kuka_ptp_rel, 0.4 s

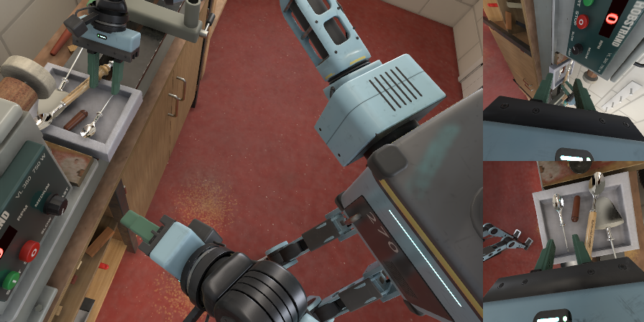R joints 15 110 -3 79 136 -68 116, 462 -587 223, 30 32 -90, 73 -69 0, 34. L joints 133 -2 -94 77 -83 36 -66, 524 -240 336, 29 -76 -58, 35 -48 81, 40. Torso joints 428. Camera 556 -113 798, -40 -30 -87, -84 50 22

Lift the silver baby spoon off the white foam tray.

R: PTP_REL {A1 -4.83, A2 1.24, A3 1.83, A4 1.06, A5 -0.80, A6 2.78, A7 1.63}
R: GRIP(18.2)
